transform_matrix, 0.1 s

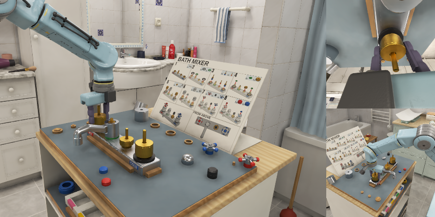R 590 188 886, 0 0 -100, -99 -14 0, 46. Base. Camera 188 -541 1179, 64 70 -30, 75 -66 4
matrix: 0.139 -0.990 0.002 0.590 -0.990 -0.139 -0.001 0.188 0.001 -0.002 -1.000 0.886; gripper: 0.046
base: 0.000 0.000 0.000

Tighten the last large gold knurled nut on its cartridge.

matrix: -0.334 -0.943 0.002 0.588 -0.943 0.334 -0.002 0.177 0.001 -0.002 -1.000 0.885; gripper: 0.036
